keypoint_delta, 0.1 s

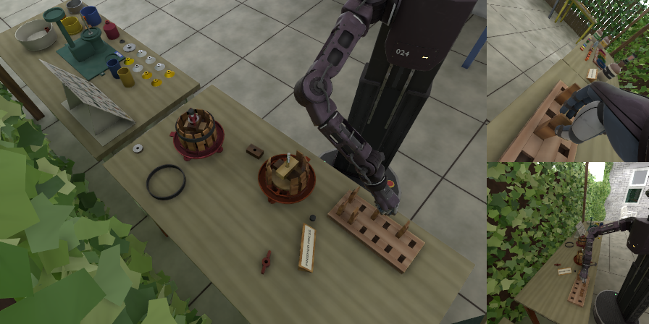R 383 974 448, 0 100 0, 71 0 -70, 17, tips 12 24 105, 20 54 105, 6 54 105, -8 33 55, -18 32 50. Base. Camera 1082, -5 83 55, 100 7 0

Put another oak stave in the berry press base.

R516473483t500500500i500501500r500500500l500500500 B500500500
